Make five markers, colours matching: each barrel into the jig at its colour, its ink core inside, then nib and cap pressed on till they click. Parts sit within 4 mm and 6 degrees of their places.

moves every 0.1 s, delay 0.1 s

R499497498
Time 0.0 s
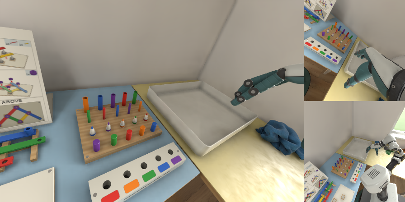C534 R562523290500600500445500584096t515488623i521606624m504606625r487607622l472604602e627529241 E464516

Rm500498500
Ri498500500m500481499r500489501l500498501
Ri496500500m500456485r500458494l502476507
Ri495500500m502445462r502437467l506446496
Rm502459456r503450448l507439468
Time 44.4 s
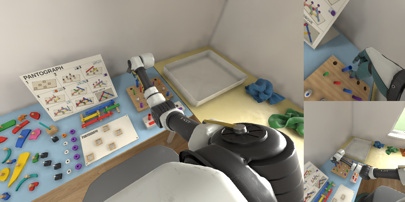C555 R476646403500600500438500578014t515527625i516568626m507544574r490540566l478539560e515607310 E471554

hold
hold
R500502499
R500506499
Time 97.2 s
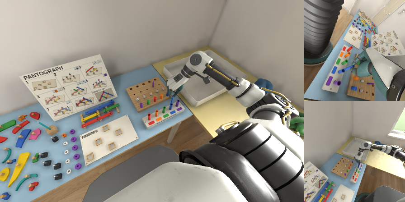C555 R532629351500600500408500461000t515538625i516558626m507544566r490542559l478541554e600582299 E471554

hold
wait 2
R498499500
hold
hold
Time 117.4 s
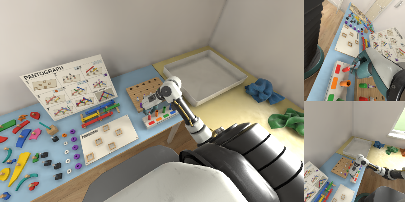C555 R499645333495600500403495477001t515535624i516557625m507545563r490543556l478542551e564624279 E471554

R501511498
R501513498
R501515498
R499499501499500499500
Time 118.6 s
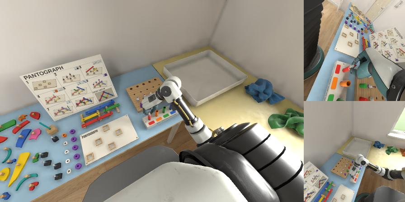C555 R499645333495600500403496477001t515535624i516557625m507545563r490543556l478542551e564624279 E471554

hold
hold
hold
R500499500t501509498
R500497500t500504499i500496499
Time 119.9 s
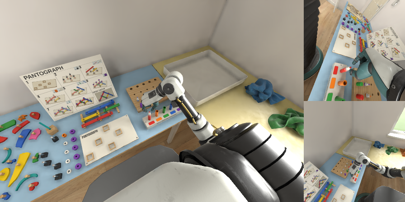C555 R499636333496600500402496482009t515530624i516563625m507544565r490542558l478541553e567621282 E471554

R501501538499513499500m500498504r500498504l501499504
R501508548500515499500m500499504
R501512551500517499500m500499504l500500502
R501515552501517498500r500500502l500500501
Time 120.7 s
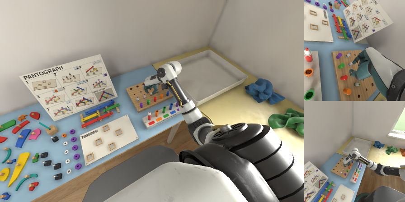C555 R501644371499600499404499526009t515530624i515565625m506543574r490540565l479539559e554618297 E471554

R500516524501509499500
R500512513501506499500
R500508504
R500503500
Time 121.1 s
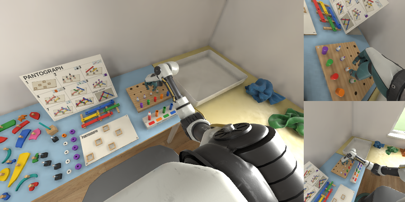C555 R501652382500600499409500541010t515530624i515565625m506543574r490540566l479539559e548617301 E471554

hold
hold
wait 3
R500498498
hold
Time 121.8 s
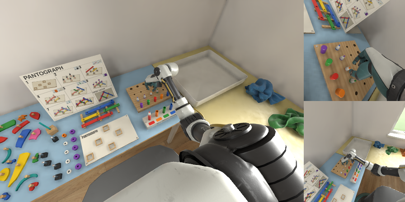C555 R502653383500600500409500541010t515530624i515565625m506543574r490540566l479539559e547617300 E471554

hold
hold
R500504499
R500510499
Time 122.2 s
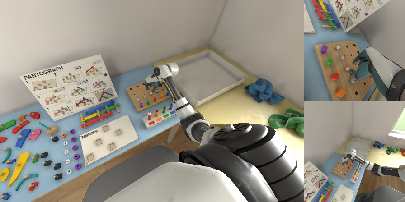C555 R502653383500600500409500541010t515530624i515565625m506543574r490540566l479539559e547618300 E471554

R499515499
R499517498t500503500i500495500
R499514498
R500510498t500503500i500495500
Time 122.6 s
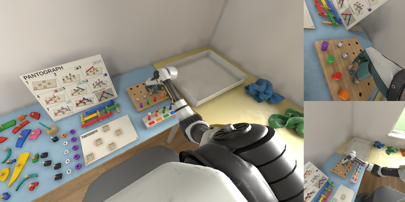C555 R502660383500600500409500541007t515531624i515562625m506543574r490540566l479539559e546618299 E471554

R500504499t500503500i500495500
Ri501495500
Rt500499500i500499499
R500497499t501504499i501495498m500500499r500500499
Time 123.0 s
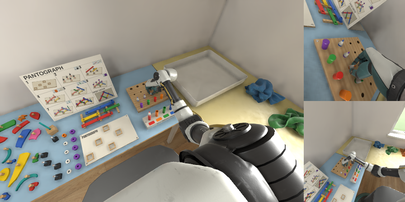C555 R502662383500600500409500541003t515533624i516558626m506543574r490540566l479539559e546619299 E471554

R500492499500498500500t501507498i501494498m500500497r500500497l500500498
R500484497500496500500
R501475489500492500500t501508498i501493498m500500497r500500497l501500497
R503470478500488500500t501509497i501492497m500500497r500500497
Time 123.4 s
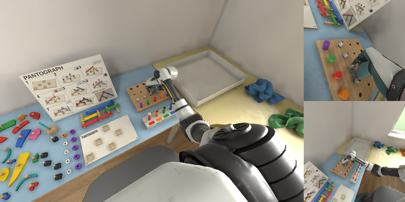C555 R502658382500600500407500537002t515533624i516557625m506544572r490540563l478539557e547618299 E471554

R506471468500485500500t501510497i502491497m500500497r500500497l501501498
R508473460500483500500t501511497i502490497m500500497r500500497l500500498
R508477455500482500500
R508480453499481500500m500500497r500501497l500500498
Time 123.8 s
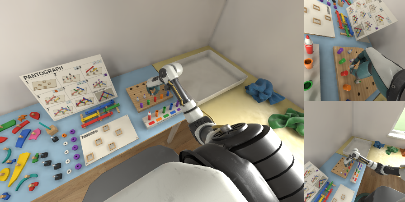C555 R505647368500600501401500515001t515534624i517557625m507544568r490540560l479540555e557618297 E471554

R508483453499482500500
R508485453499482500500t501510497i501489496m500500497l500501498
R508489457499484500500m500500497r499501498
R506493464499487500500
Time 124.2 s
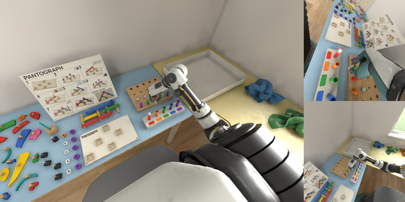C555 R508640348500600501401500488001t515534624i516557625m507544565r490541558l479540552e571616291 E471554

R503497476499491500500
R502500486499495500500m500501499r500502499l500501499
R500502494
R499502498
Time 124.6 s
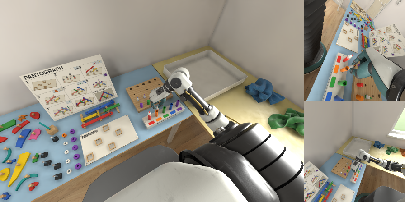C555 R510639339500600501403500477001t515534624i516557625m507544563r490542556l478541552e579613288 E471554

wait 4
R499499500
hold
R499499500
hold
hold
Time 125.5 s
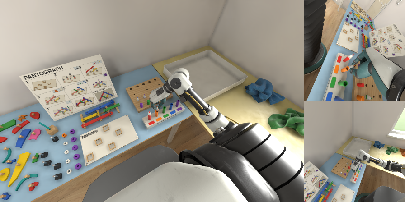C555 R510640339500600500403500477002t515534624i516557625m507545562r490543556l478542551e579613288 E471554

R499500499
R499502499499500502500
R500504499498500503500
R501504500497500503500
R500504500498500502500
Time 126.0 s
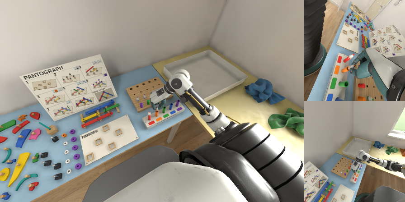C555 R510642339497600498403497477002t515534624i516557625m507545562r490543556l478542551e581612287 E471554

R499504500
R499504499500500501500
R499504499
R499505499
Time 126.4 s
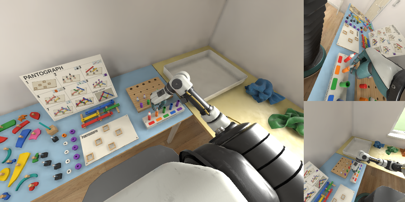C555 R510644339495600496403495477002t515534624i516557625m507545562r490543556l478542551e581612287 E471554

R500505499
R501505498
R500508498
R500510499
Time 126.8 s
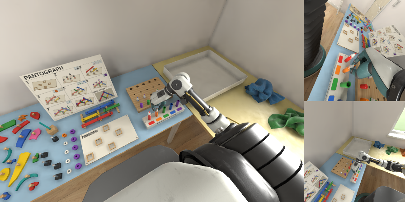C555 R510645339495600497403494477001t515535624i516557625m507545562r490543556l478542551e581613287 E471554

R501512499
R501513498499500499500
R499500501500500500500
R499499501499500500500
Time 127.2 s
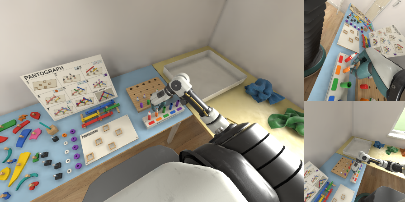C555 R510646339495600498403494477001t515535623i516557625m507545562r490543556l478542551e580613287 E471554

hold
hold
hold
hold
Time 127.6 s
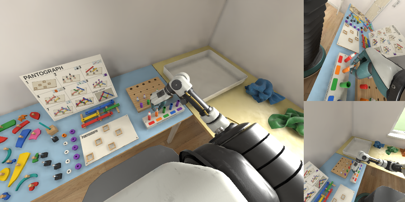C555 R510645339495600497403494477002t515534624i516557625m507545562r490543556l478542551e581613286 E471554

R500501500500500499500t501509497
R500499500t501504499i501495499
R500497500t500499500i500501500
R500497499t500498500i500502500
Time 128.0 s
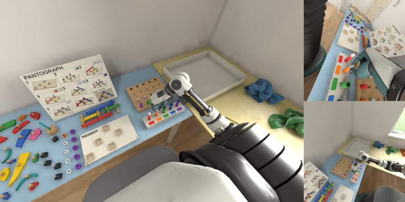C555 R510645339495600497403495477002t515534624i516557626m507545562r490543556l478542551e580613286 E471554

R500497499t500496500i499504500
R499491499t500496500i499504500
R499485500500501500500t500498500i499505500m500500502r500499501l500499501
R499483502500504500500r500499502
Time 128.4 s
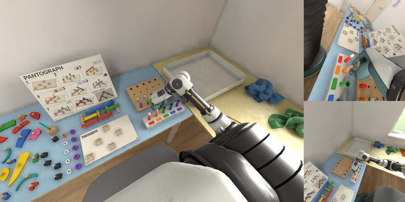C555 R510643339495600497403495477009t515529624i515561626m507545562r490543556l478542551e582612287 E471554

R499484506500506499500i500503500m500499507r500498506l501498505
R500489518500509499500m500499504r500499504l501499504
R501495532500512499500t500499501m500499507r500499507l501498504
R501502543500514499500m499500505r500499505l500500504
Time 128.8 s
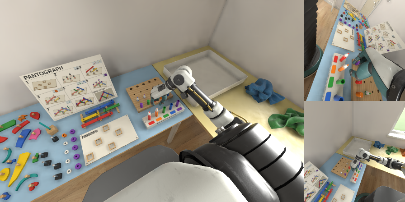C555 R511637345496600497401496488010t515529624i515565626m507544568r490541561l478540555e583609290 E471554

R501507548501516499500m499500505r500499503
R501510549501517498500r500500502l500500502
R501512549501518498500r500500501
R501514547502517498500m500500501
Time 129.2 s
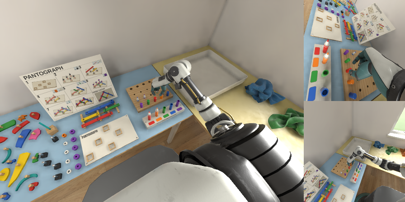C555 R512641366497600498401498512011t515528625i515565626m506543574r490540566l478539559e573612296 E471554

R501515546502517498500
R501515540501515498500
R501515532501513499500
R501513520502509499500
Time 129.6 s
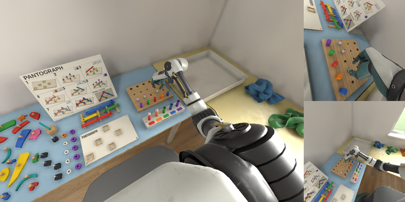C555 R512648384499600498406500535011t515528625i515565626m506543574r490540566l478539559e559613303 E471554

R500510510502505499500
R500506503
R500502500
hold
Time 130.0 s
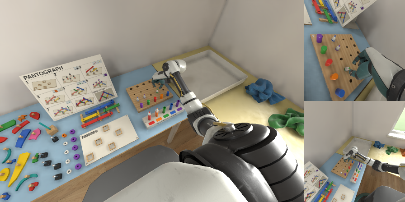C555 R513653389500600500409500541011t515528625i515565626m506543574r490540566l478539559e555613305 E471554

hold
R499499499
hold
R500499499
R500503499
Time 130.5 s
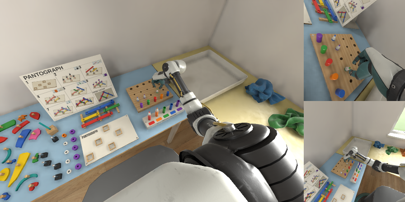C555 R513653389500600500409500541011t515528625i515565626m506543574r490540566l478539559e555613305 E471554

R500509499
R499515499
R499517499t500506500i500495500
R499514499
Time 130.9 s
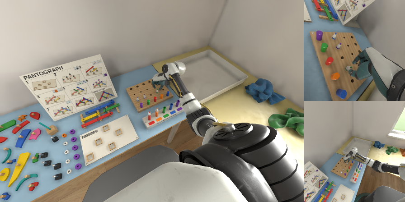C555 R513657389500600500409500541011t515528625i515565626m506543574r490540566l478539559e553614305 E471554

R500508498t500506500i500494500
R500503498t500506500i501494500
Rt500501500i501494500
R499499499t500503499i500497499
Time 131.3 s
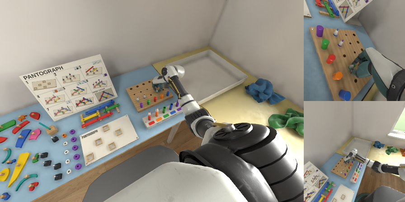C555 R513662389500600500409500541002t515534625i516559626m506543574r490540566l478539559e552614304 E471554

R499498499t501508497i501493497m500500499r500500499
R499492499500498500500t501510497i501493497m500500497r500500497l501501498
R500482497500495500500t501511497i501492498
R501470490500490500500t501511497i501491497m500500497r500500497l501501497
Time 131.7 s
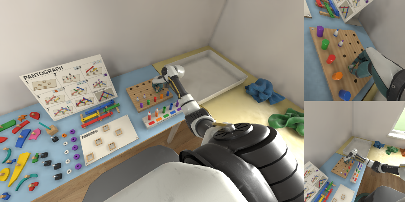C555 R513661389500600500408500540001t515535625i516558625m506544573r490540565l479539559e553614304 E471554

R504463480500485500500t501512496i502489496m500500497r500500497
R506464470500483500500t501513496i502487495m500500497r500500497l500500498
R507469462500482500500m500500497r500500497l500500498
R508475457499481500500
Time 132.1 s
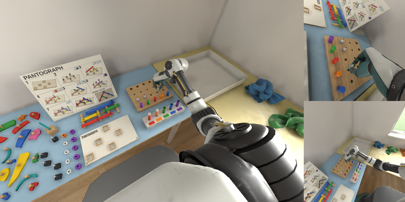C555 R514648382500600501402500522000t515536625i516558626m506544570r490540561l479540556e561612304 E471554

R509480454499481500500i502488496m500500497r500501497l500501498
R509485452499481500500
R508488452499481500500t502513496m500500497l500501498
R508492455499482500500m500500497r499501498l500501498
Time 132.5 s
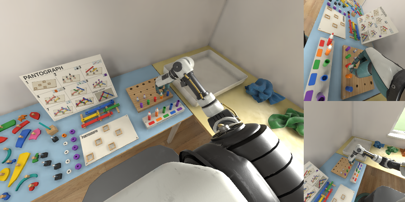C555 R518639363500600501400500494000t515536625i516558626m506544566r490541558l479541553e577608299 E471554

R507497460499484500500
R505503471499489500500
R502505484499494501500m500501499r500502499
R500505493
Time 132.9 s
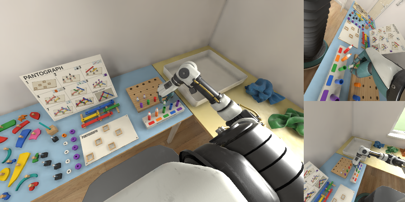C555 R521638347500600501404501471000t515536625i516558626m506544564r490542556l478542551e590601294 E471554

R500503497
R499501499
hold
hold
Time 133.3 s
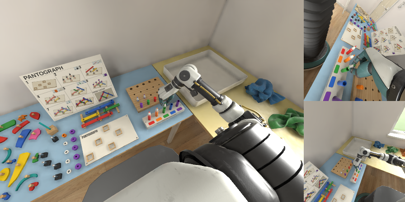C555 R521640345500600500405500469001t515536625i516558626m506545563r490543556l478542551e591601293 E471554

hold
R500500500
R500502501499500500500
R500504501498500500500
R500504500
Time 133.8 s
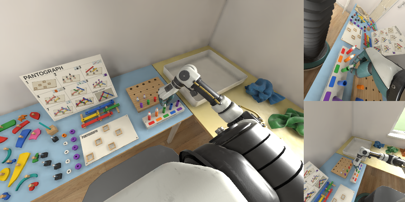C555 R521641345499600499405499469001t515536625i516558626m506545563r490543556l478542551e590601293 E471554

R500504500
R500505499
R500505499
R499504499
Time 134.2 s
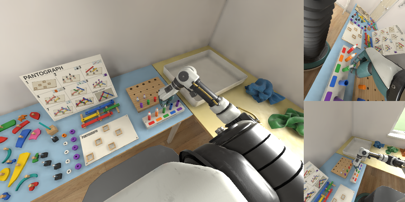C555 R522644345499600498405499469001t515536625i516558626m506545563r490543556l478542551e589603292 E471554

R499504499
R500504499
R501506499
R501508499499500500500
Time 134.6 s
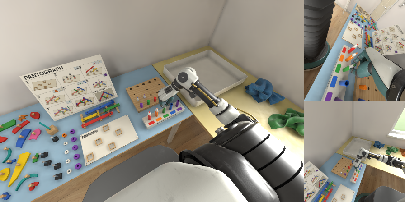C555 R522645346499600498405499469001t515536625i516558626m506545563r490543556l478542551e588604292 E471554

R501511498
R501513498
R501514498
R500499501
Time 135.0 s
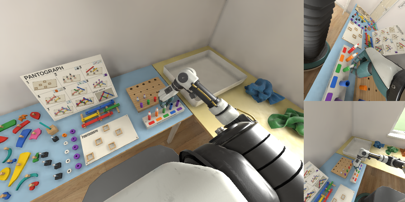C555 R522646346499600498405498469000t514536624i516558626m506545563r490543556l478542551e588604292 E471554

hold
hold
hold
hold
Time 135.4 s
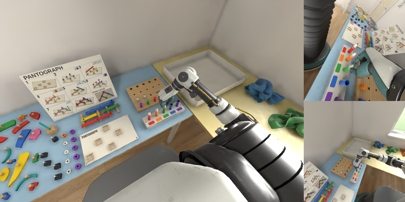C555 R522645345499600497405498469001t515536624i516558626m506545563r490543556l478542551e588604292 E471554

hold
R500498499t501507498i501494498
R500497500t501500500i500499500
R499497500t500498500i500502500
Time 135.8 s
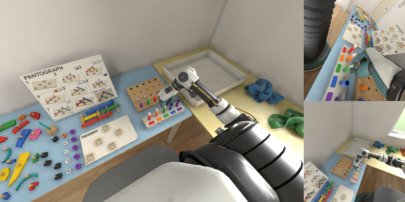C555 R522645345499600497405498469001t515536625i516558626m506545563r490543556l478542551e588604292 E471554

R499496499t500496500i500504500
R499490499t500494499i499507499m500500502r500499502l500499501
R499482500501502500500m500501504r500496504l500500503
R496475502501506500500t500497500i499503500m500499504r500499505l500499503
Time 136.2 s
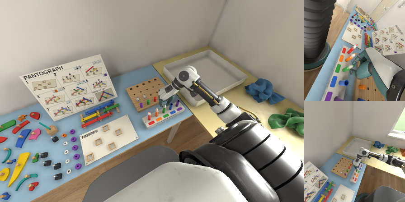C555 R522642345499600498405498470009t515530624i515563625m506545564r490543557l478541552e589603292 E471554

R491474504500510500500m500498507r500499503l501498506
R480480510500512500500m500499506r500501504
R469491516500514500500i500499500m500501504r500500504l500500503
R462501520500515499500m500500502l500500502
